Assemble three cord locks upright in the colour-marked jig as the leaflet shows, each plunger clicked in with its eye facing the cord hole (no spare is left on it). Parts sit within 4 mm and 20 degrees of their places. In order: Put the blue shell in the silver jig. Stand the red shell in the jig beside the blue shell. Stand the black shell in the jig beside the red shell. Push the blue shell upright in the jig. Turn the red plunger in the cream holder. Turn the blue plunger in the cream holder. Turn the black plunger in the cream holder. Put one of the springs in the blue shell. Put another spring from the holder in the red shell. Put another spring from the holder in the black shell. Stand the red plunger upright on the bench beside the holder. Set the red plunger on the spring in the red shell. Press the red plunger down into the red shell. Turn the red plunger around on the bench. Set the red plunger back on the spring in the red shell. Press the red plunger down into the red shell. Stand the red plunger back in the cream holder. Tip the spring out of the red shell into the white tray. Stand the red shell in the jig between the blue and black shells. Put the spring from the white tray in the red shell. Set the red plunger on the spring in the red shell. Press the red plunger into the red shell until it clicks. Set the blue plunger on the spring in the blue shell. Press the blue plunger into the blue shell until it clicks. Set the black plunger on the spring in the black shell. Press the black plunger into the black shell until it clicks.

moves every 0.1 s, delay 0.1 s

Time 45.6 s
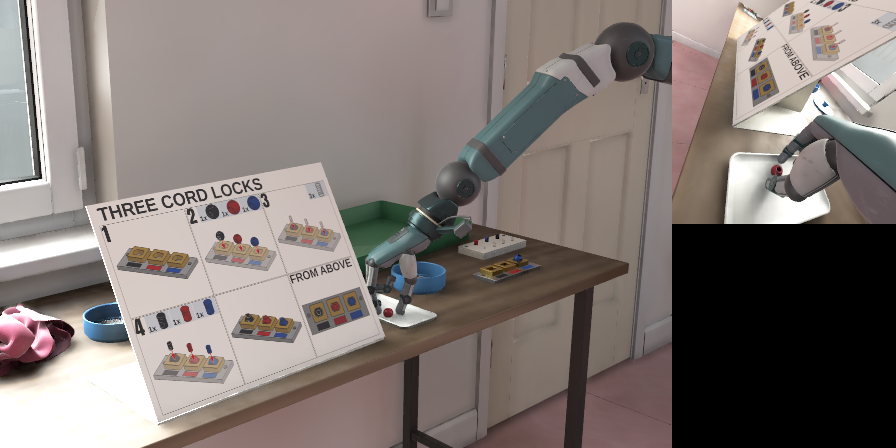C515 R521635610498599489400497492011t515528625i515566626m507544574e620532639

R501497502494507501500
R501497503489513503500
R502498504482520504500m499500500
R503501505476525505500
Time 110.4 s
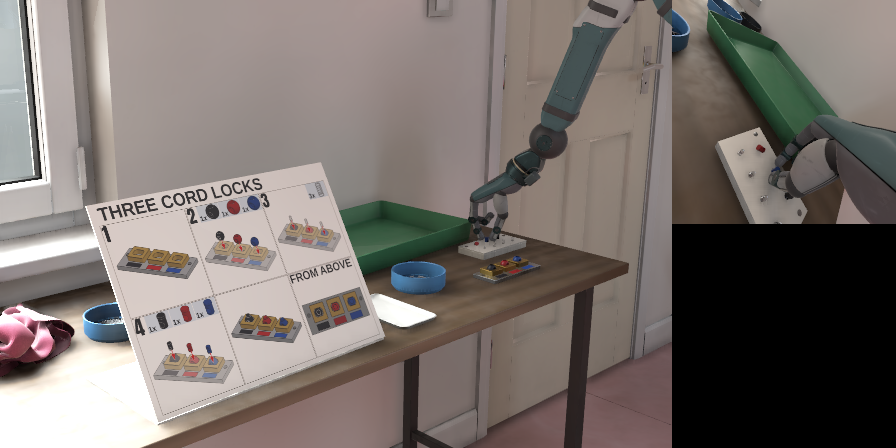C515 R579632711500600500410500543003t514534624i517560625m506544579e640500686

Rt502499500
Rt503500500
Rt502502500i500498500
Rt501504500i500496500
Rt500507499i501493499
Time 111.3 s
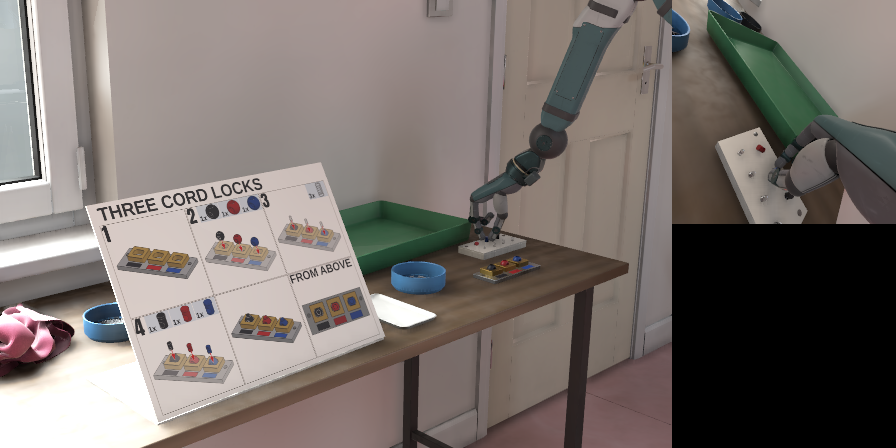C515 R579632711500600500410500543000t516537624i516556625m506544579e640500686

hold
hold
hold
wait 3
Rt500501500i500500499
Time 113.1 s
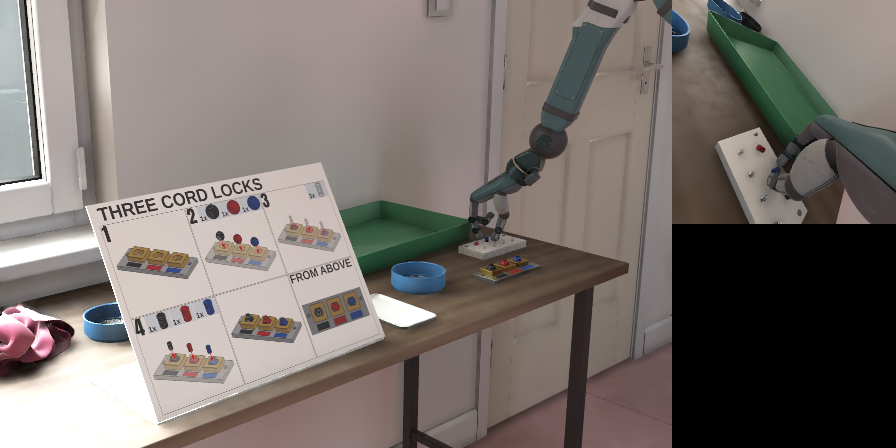C515 R579632711500600500410500543006t515532624i515561625m506544578e640500686

R509492508500503500500m500500498
R513492512500504500500
R516497514500504500500
R513503511500503500500
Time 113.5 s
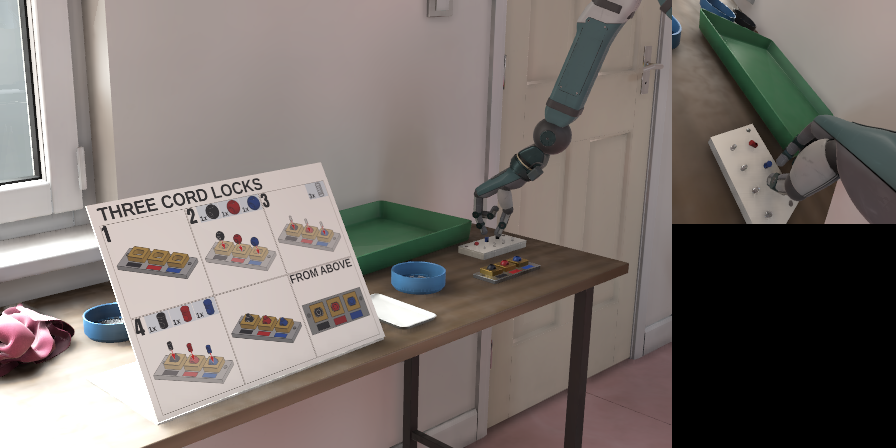C515 R583630715500600500412500547005t515532624i515561625m506543575e644498688

R507507506
R502507502
R500504501500500500500
hold
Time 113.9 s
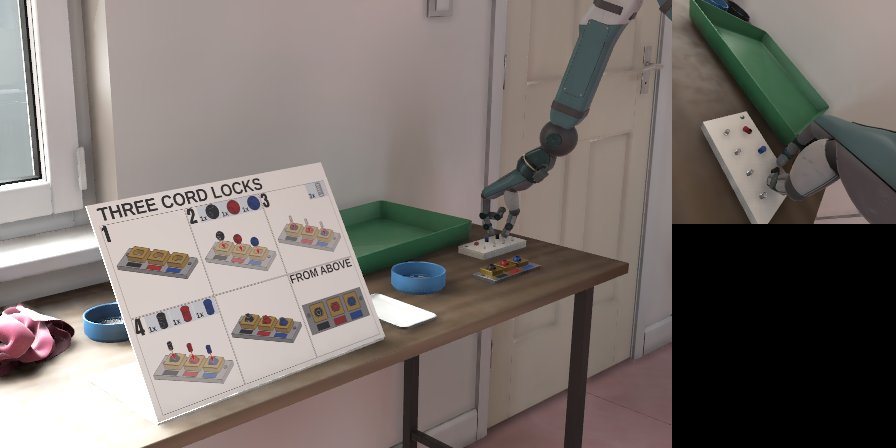C515 R585632717500600500413500549005t515532624i515561625m506543575e643499689

hold
hold
Rt500504500i501496500
hold
Ri500496500
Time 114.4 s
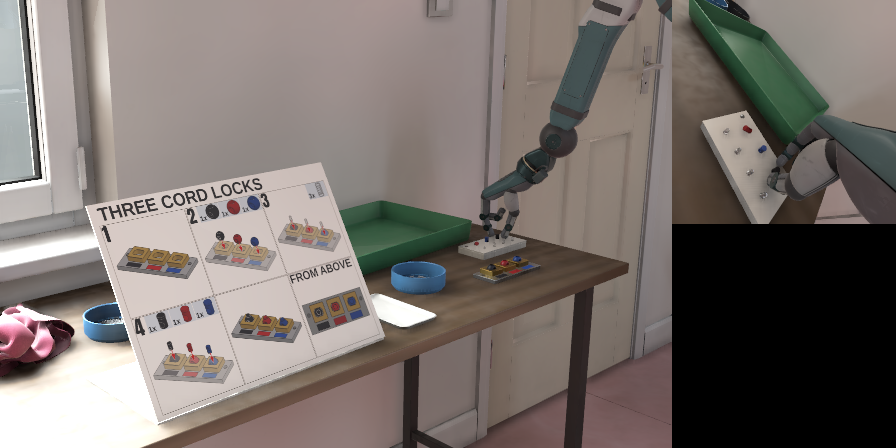C515 R585632717500600500413500549002t515534624i516559625m506543575e643499689

Rt500503500i500496500
Rt500503500i500496500
Rt500499500i500499500
Rt500501499i500499499m500500498
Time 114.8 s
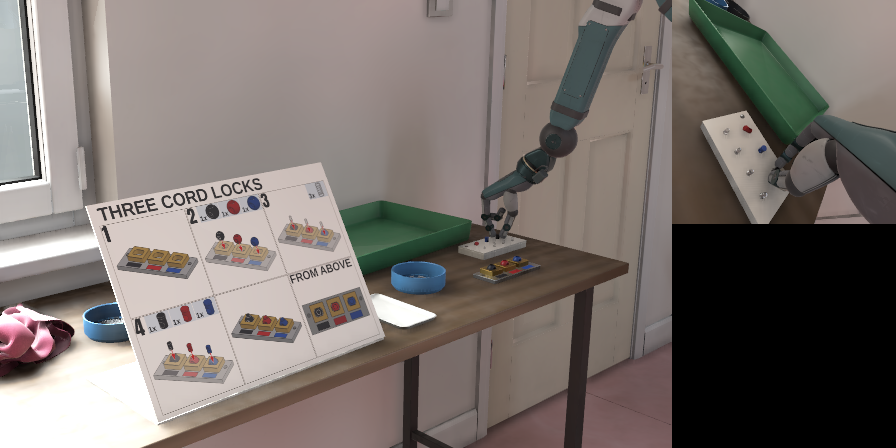C515 R585632717500600500413500549000t515536624i516557626m506543575e643499689

Rm500500497
Rt500504499i500497499
Rm500500498
Rt500503500m500500498
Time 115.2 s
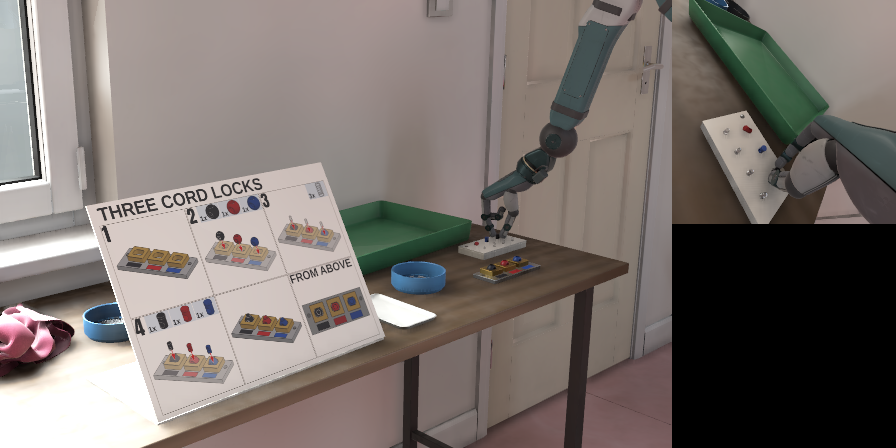C515 R585632717500600500413500549000t515536624i516556625m506543572e643499689

hold
hold
hold
hold
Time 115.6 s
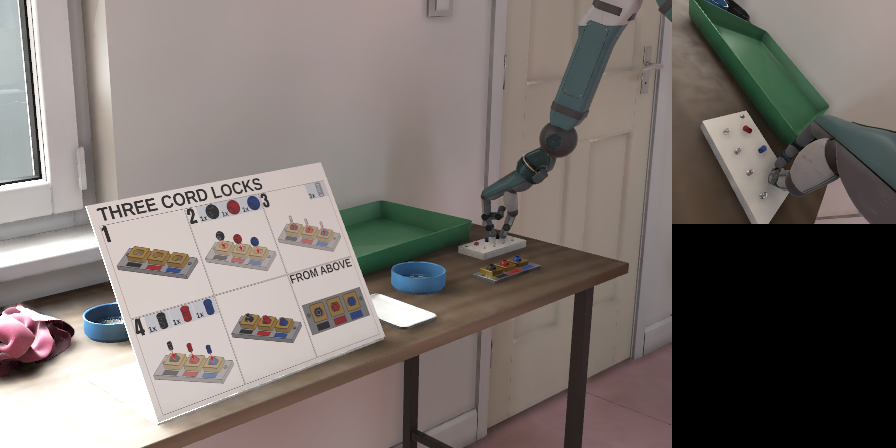C515 R585632717500600500413500549000t515536624i516556625m506544570e643499689

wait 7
Rm500500501
Rt500497500i500503500m500500502
Rt499495500i500505500m500500503
Rt497496500i503504500m500500503
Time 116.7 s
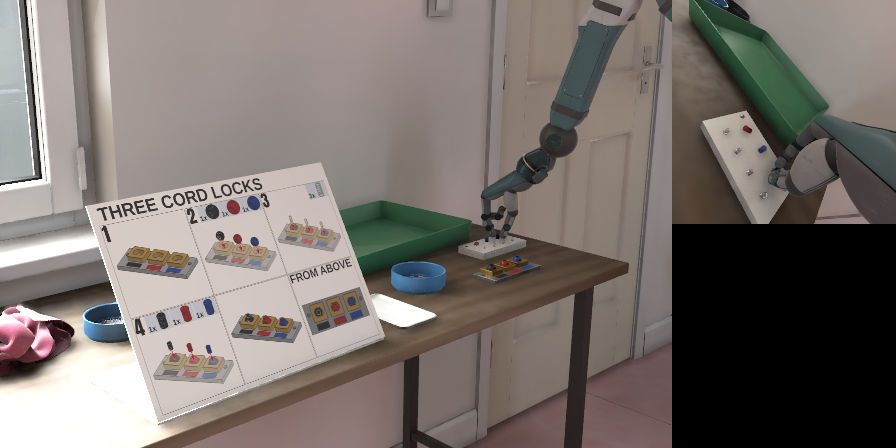C515 R585632717500600500413500549001t515535624i516557625m506544572e643499689

Rt493499500i507501500m500501503
Rt490504500i509497500
Rt491505500i508495500m500501502
Rt496506500i504495500m500500502
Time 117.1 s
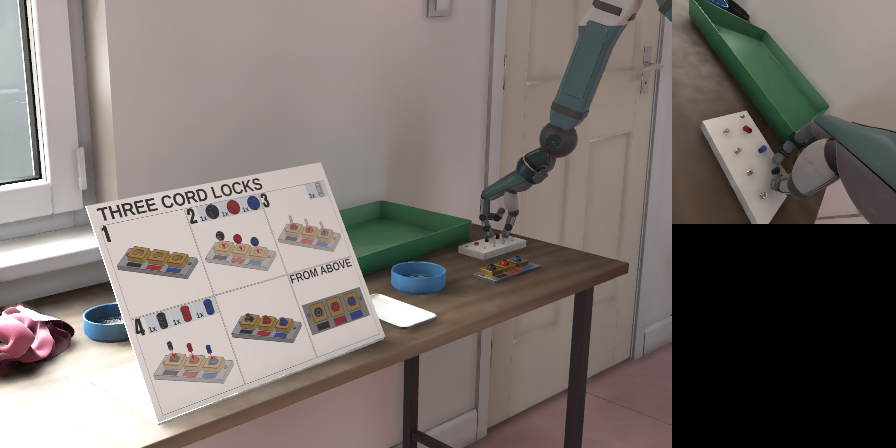C515 R585632717500600500413500549002t505534625i525557625m506544575e643499689

Rt501506500i499494500
Rt504506499i496494499
Rt505504500m500500501
hold
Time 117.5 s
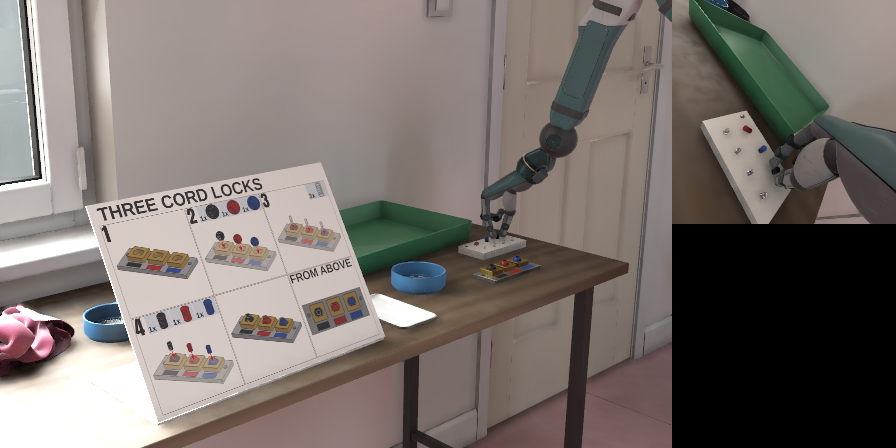C515 R585632717500600500413500549000t506540624i524552625m506544577e643499689

hold
Ri499499500
Rt503502500
hold
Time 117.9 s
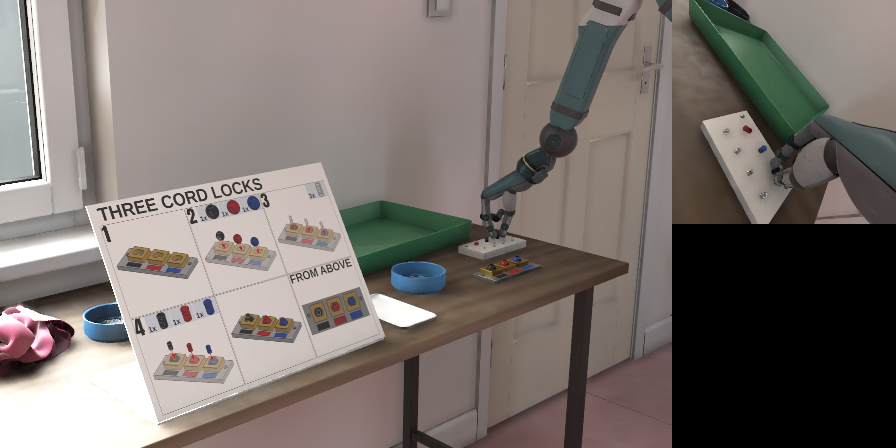C515 R585632717500600500413500549000t508540625i523553626m506544577e643499689

Rt503501499i499498499
Rm500501501
Ri499498499
Rt500499500i500500499
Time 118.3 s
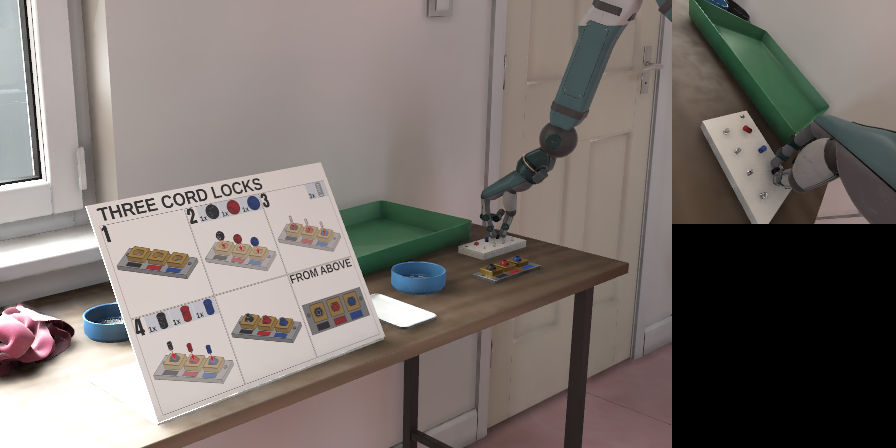C515 R585632717500600500413500549000t509538624i522553626m506545578e643499689

Rt498498500i502502500
Rt496497500i503504500
Ri503503500
Rt497499500i502501500
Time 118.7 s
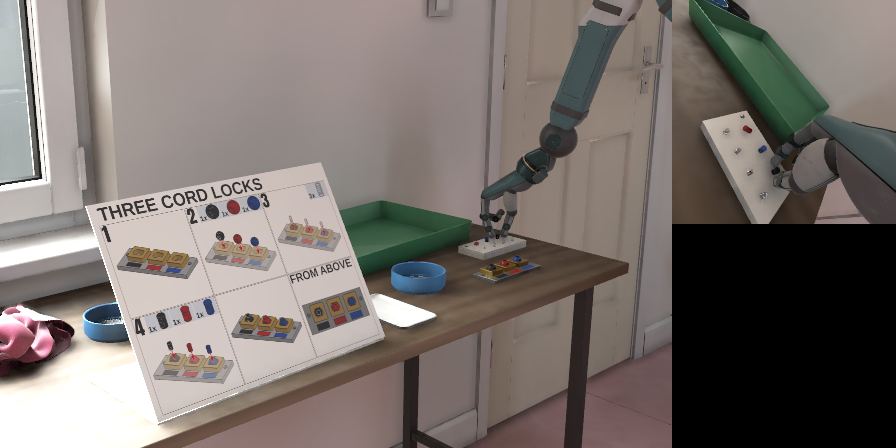C515 R585632717500600500413500549000t506536624i525556625m506545578e643499689

Rt498501500i502499500
hold
Rt500502500i501498500
Rt502503500i499497500
Rt504505500i496495499
Rt505505500i496495499
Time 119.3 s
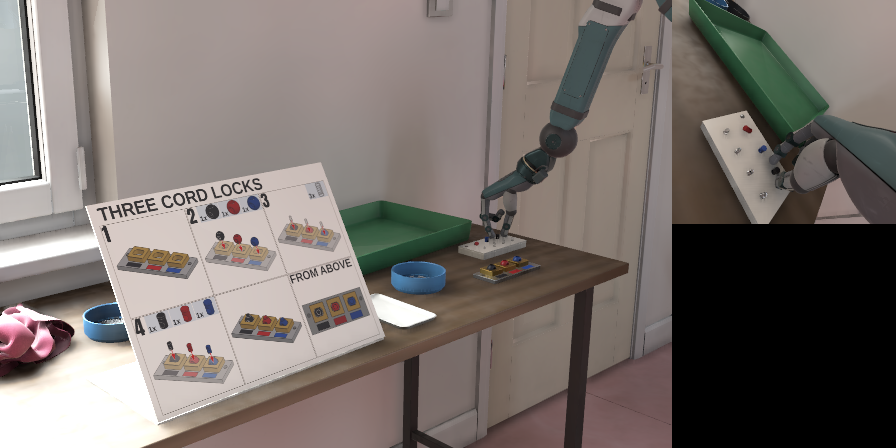C515 R585632717500600500413500549000t504537624i527555626m506545578e643499689

Rt504503500i497497499
hold
hold
hold
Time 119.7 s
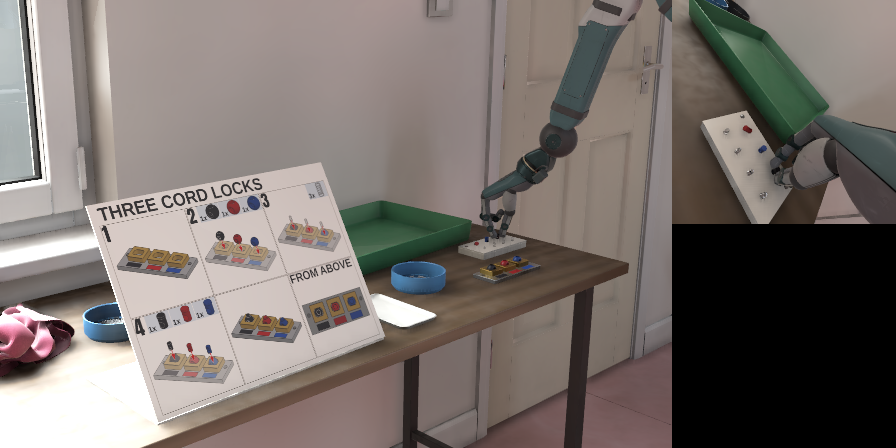C515 R585632717500600500413500549000t507540625i523553625m506545578e643499689

hold
hold
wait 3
Rt501501499i500498499
Rt499499500i502501500
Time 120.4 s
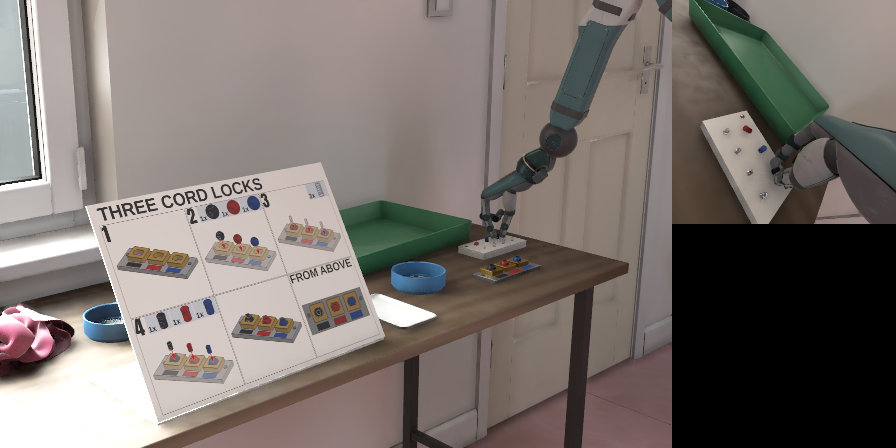C515 R585632717500600500413500549000t507540625i523553625m506545578e643499689

Rt497497500i504503500
Rt498496500i503504500
Rt501495500i499505500
Rt505494500i494506500
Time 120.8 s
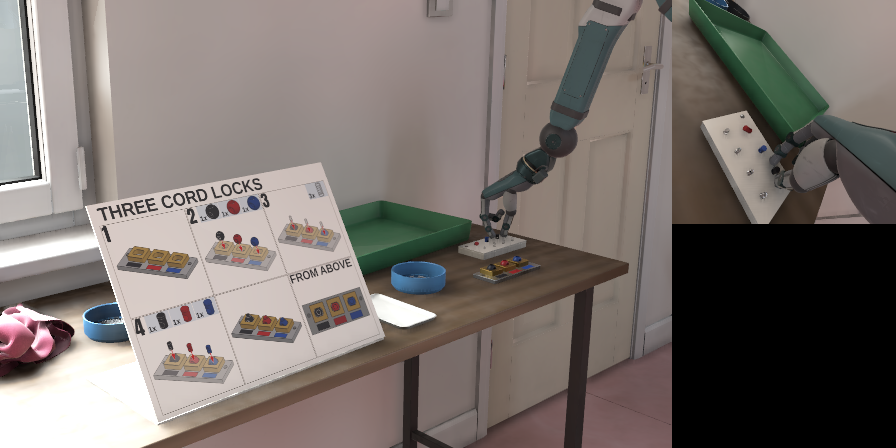C515 R585632717500600500413500549000t505537624i526555625m506545578e643499689

Rt508495500i491505500
Rt499500500i501500500
Rt502500500i499501500m500499498
Rt504500500i497502501m500498496
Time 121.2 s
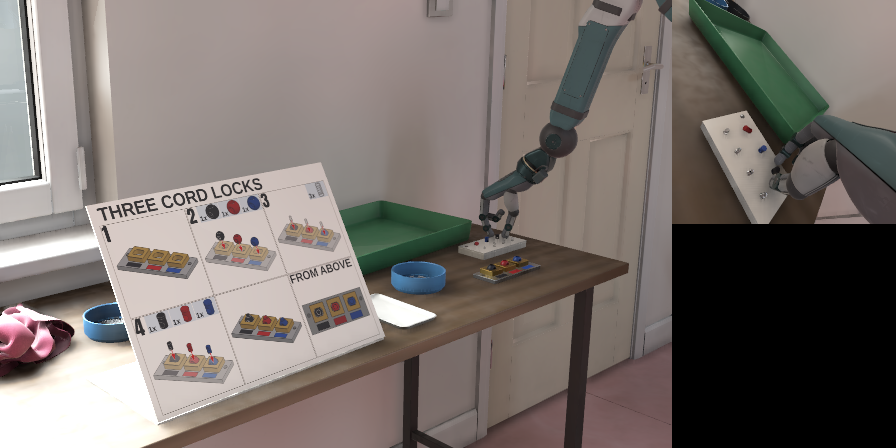C515 R585632717500600500413500549004t509533625i522560625m506545578e643499689

hold
R500496499t504497500i496503500
R499489498501498500500m500500499
R497484493504493499500i499501500
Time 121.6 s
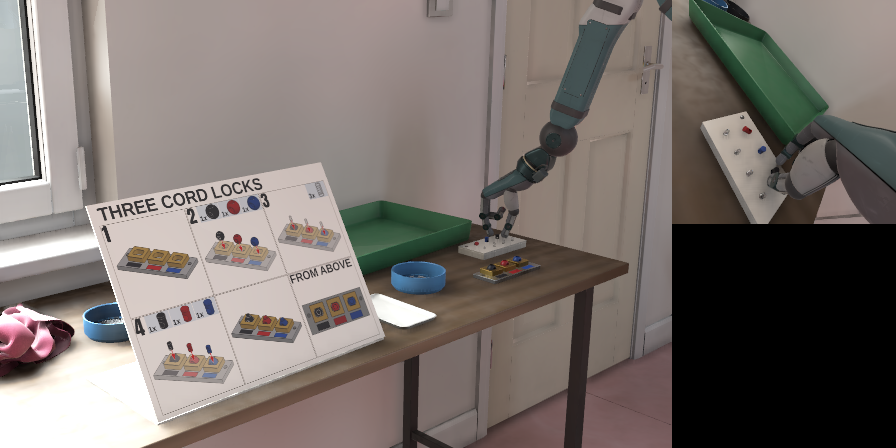C515 R585630717500600501412500548007t515531625i517563625m506543574e644498689

R494487485508485498500
R492493479512479497500i499500500
R490496476514476497500
R491497475514476497500
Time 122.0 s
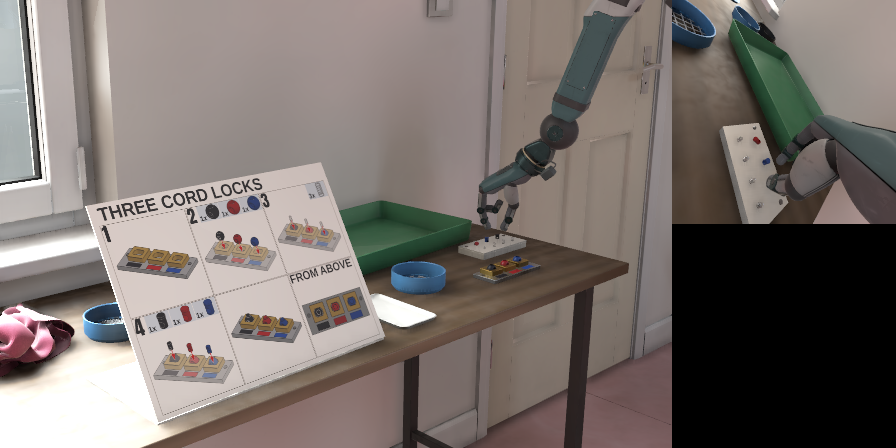C515 R583627711501599514404497526008t515530624i516563626m506544574e645495685

R492498475513478498500
R493498478512481498500
R494498483510484499500
R496499487508488499500
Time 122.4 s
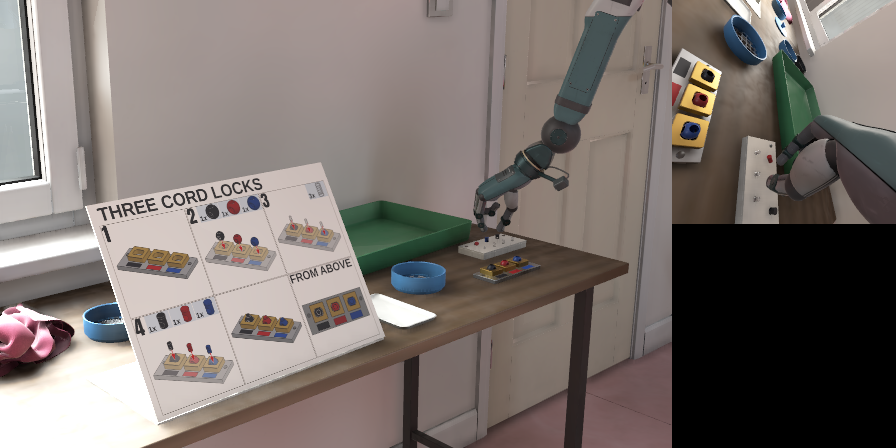C515 R579625702496594534400499492008t515530624i516563625m506544574e643494678

R497500490505492499500
R498500494503495500500
R499500497501498500500
hold
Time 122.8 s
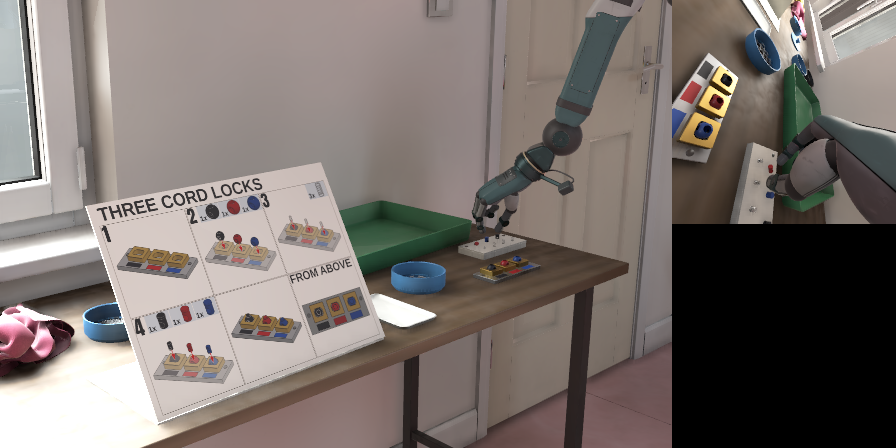C515 R578625699494592539401500484008t515530624i516563625m506544574e642494677

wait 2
Rt500497501i499505501
Rt500486502i499517502
Rt500471502i499532501
Rt501465499i500533499
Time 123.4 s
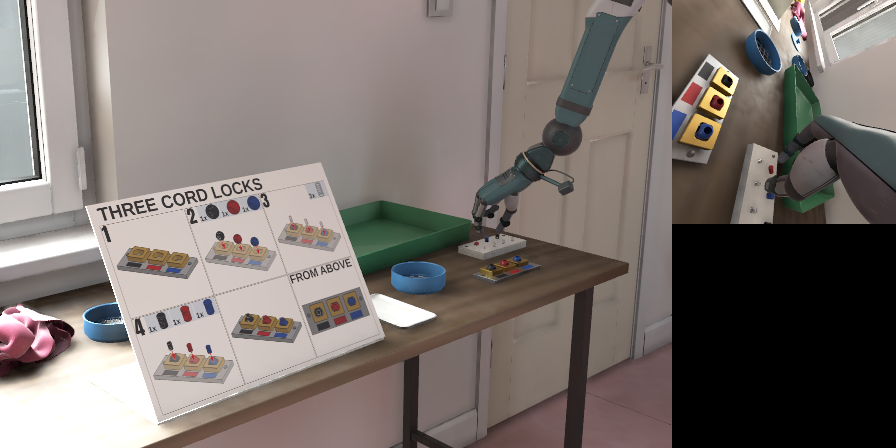C515 R578625699494592538401500484020t515523626i515573627m506544574e642494676

Rt501470496i501527496
hold
hold
hold
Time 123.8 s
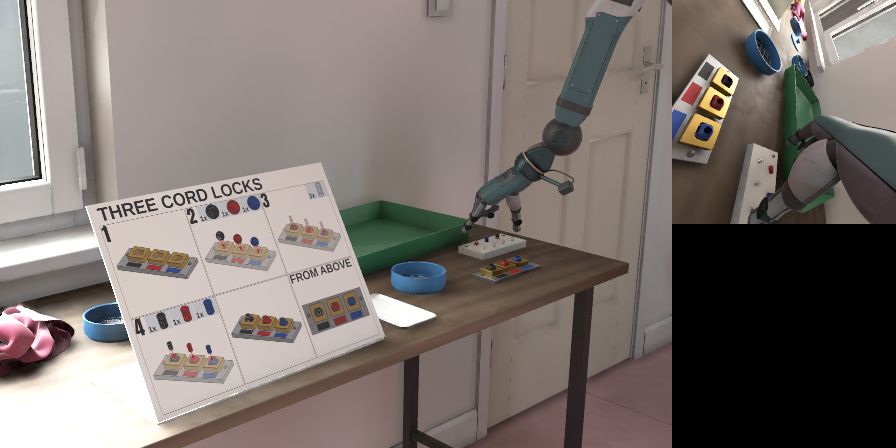C515 R578625699494592538401500484070t516489623i515605624m506544574e642494676

Rt500505501i500497501
Rt500516500i500489501
Rt500517497i500488502
Rt500514493i500487498
Rt500513486i500489491
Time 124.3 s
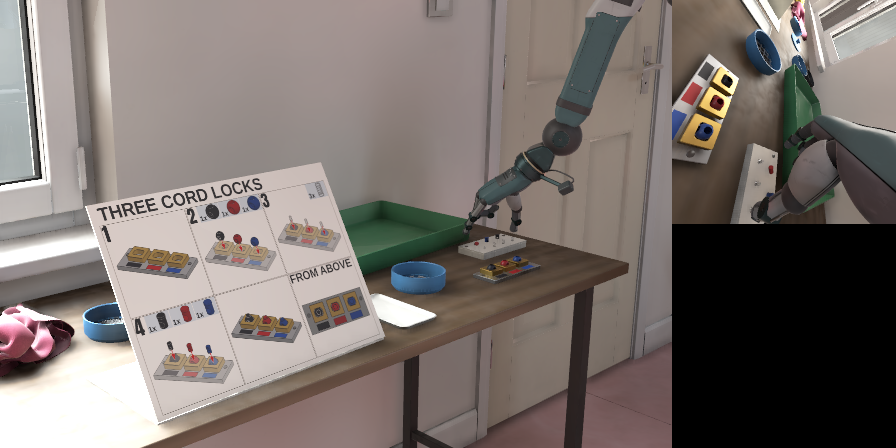C515 R578625699494592538401500484053t516502623i515595626m506544574e642494676

Rt500510486i500488486
Rt501512489i501489484
Rt501512495i501490490
Ri501490495
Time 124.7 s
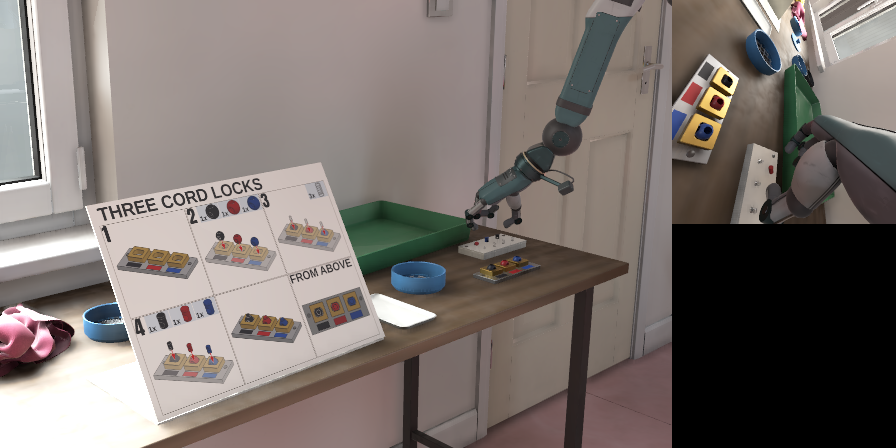C515 R578625699494592538401500484028t516518608i516578610m506544574e642494676

Rt501511499i501491499
Ri501489500
Rt501505500i501495500
Ri500495500
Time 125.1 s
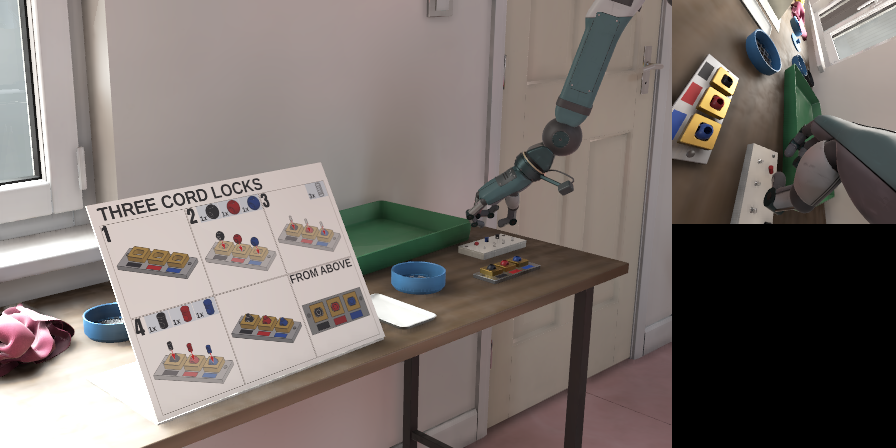C515 R578625699494592538401500484011t517529606i517566608m506544574e642494676

Rt500497500i500498500
Rt500499500
Rt499498499
Rt500503498i501495498m500500499
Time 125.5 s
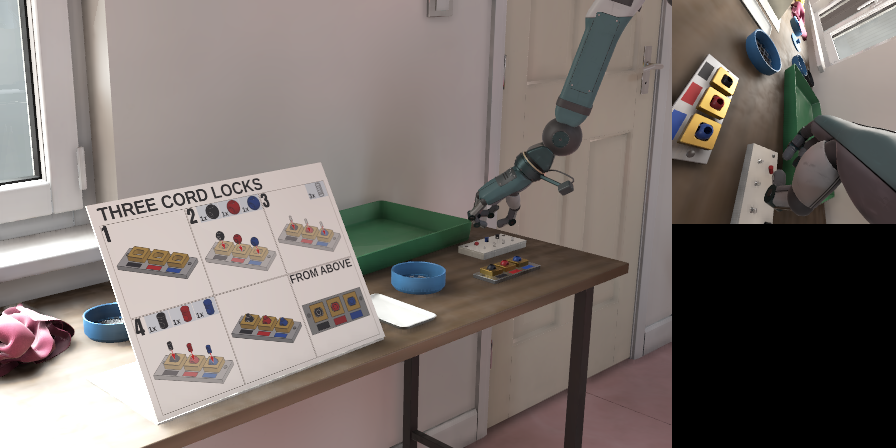C515 R578625699494592538401500484010t518529607i518564608m506543574e642494676

Rt500501499i500498499m500500501
Rt501505499i501495498m500500498
Rt500500501i500502501m500500501
Rt500500501
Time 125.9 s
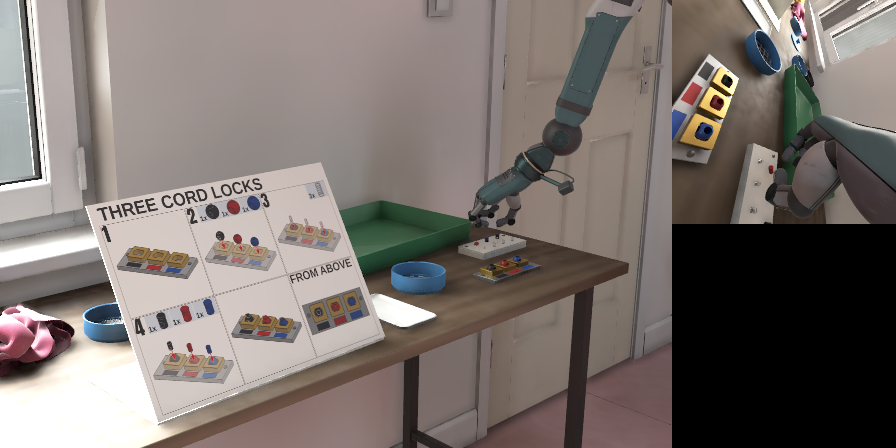C515 R578625699494592538401500484005t518532605i518560607m506543573e642494676

hold
hold
R497502503
R493505505
R492506507500501500500
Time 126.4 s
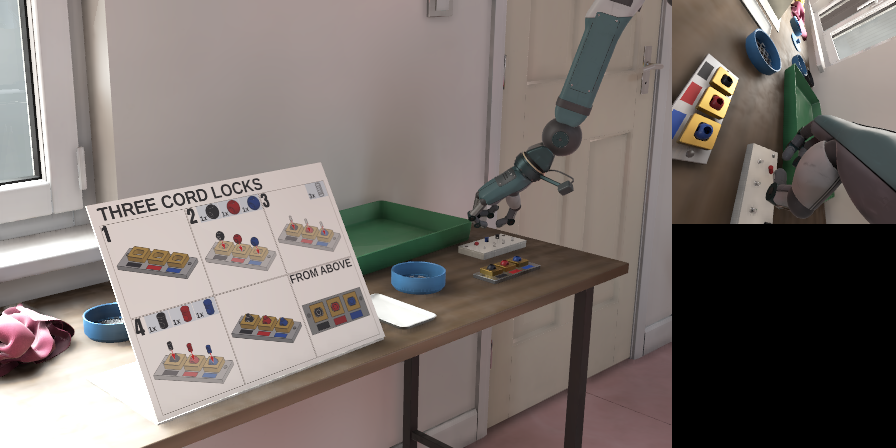C515 R577626700494592539401500484007t518531606i518563608m506543575e641495677

R492506507
R492506507500501500500
R492507507
R492507507500501500500
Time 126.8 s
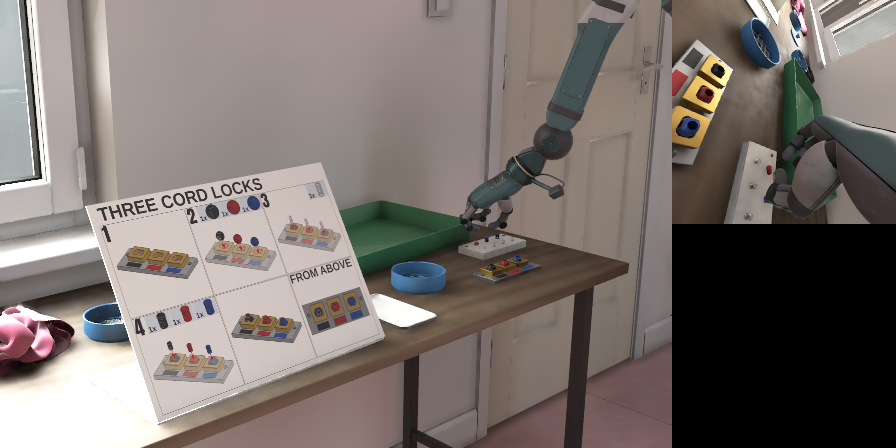C515 R574628702495592539401500485007t518531606i518563608m506543575e639498678

R493508506
R496509504
R498508502
R500505501
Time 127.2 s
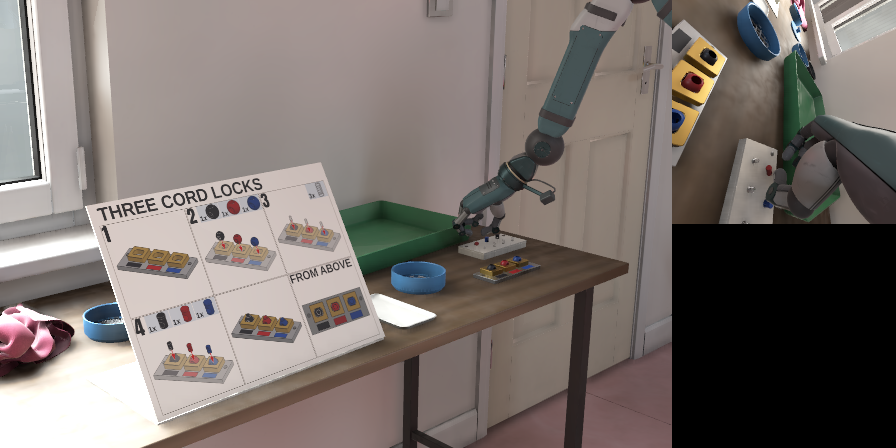C515 R571632705495592539401500486007t518531606i518563608m506543575e636502680

hold
R500500500
hold
hold
R504497501498503501500
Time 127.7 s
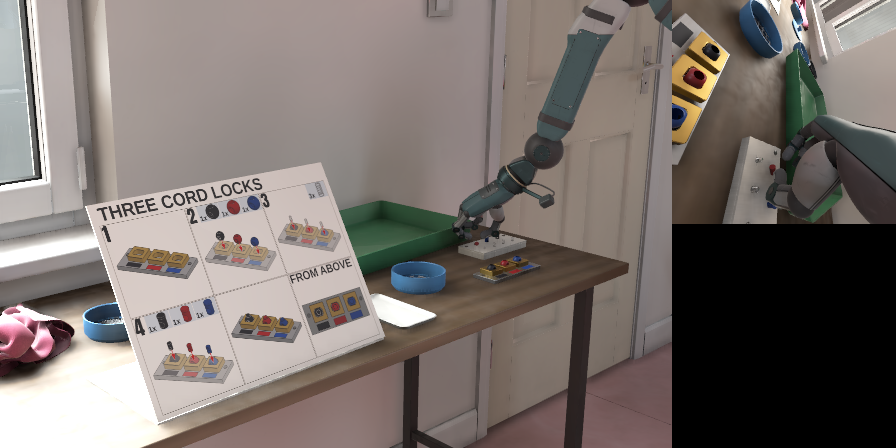C515 R571633705495592539401500486007t518531606i518563608m506543575e636502680

R509494503495507502500
R516492505492512503500
R521492507489516503500
R522497507489517504500
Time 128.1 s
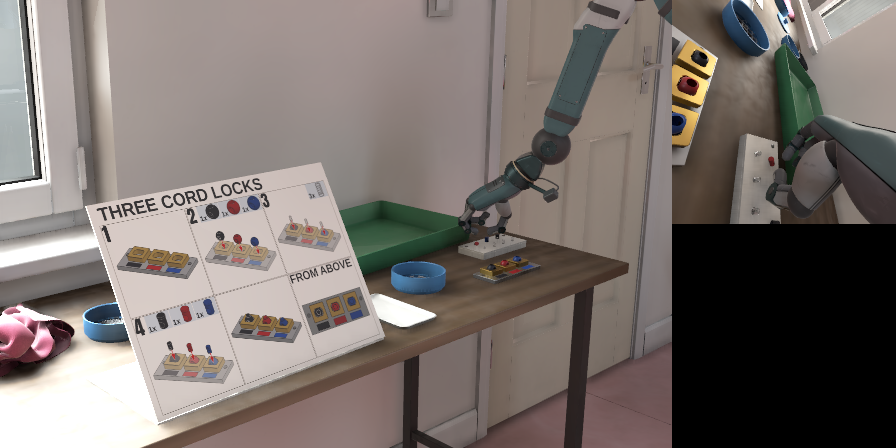C515 R578630707497596529400496503007t518531606i518563608m506543575e640499682

R521503507490516504500
R518506506491514503500
R514508505493511502500
R509509504496506501500
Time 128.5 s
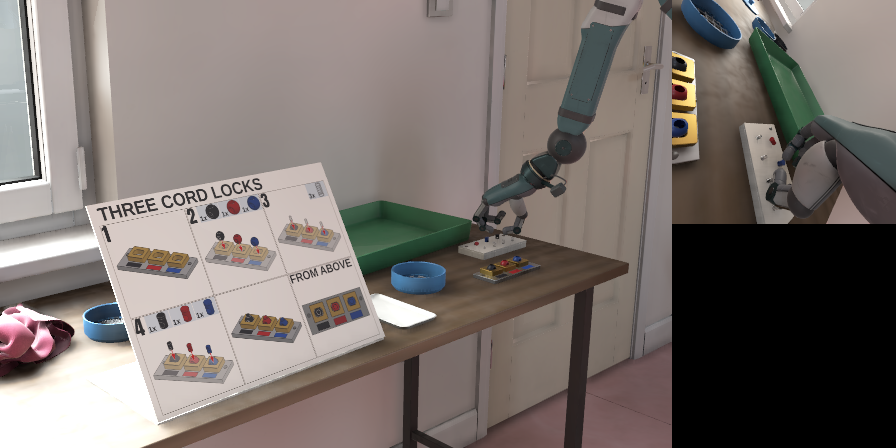C515 R585632708497599517403493524007t518531606i518563608m506543575e641498685

R505509503498503500500
R502506501
hold
hold
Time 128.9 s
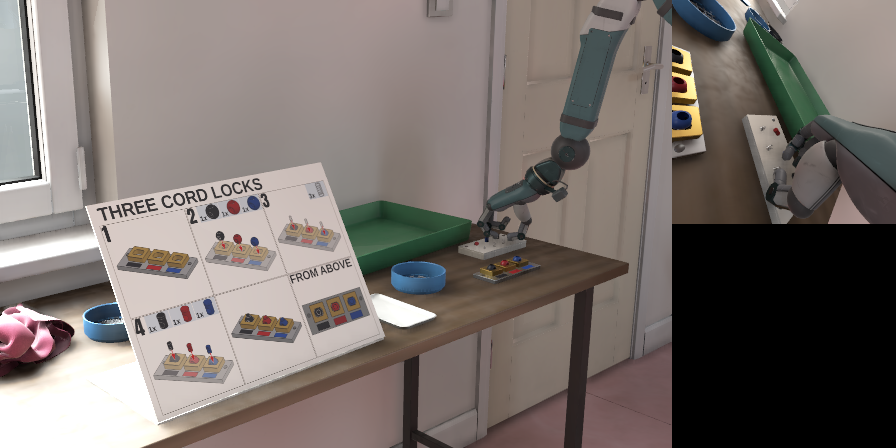C515 R586635709497599515404493527007t518531606i518563608m506543575e640500686

R500501500t500505500i500495500
R500503500
R500503500i500495500
Ri501495500
Rt500501500i501495500
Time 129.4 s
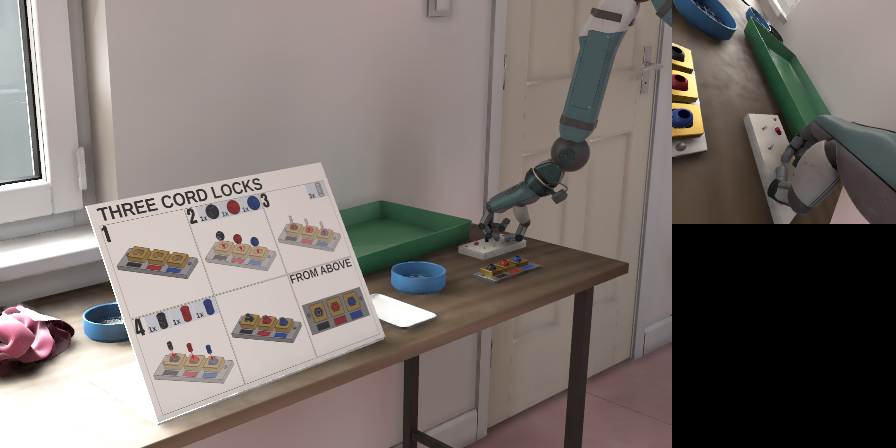C515 R586636709497599515404493527000t518536606i518558608m506543575e640501686

Rt500501500i501495500
Rt500497500
Rt500499499i500499499m500500499
Rt500503500i500497500m500500499
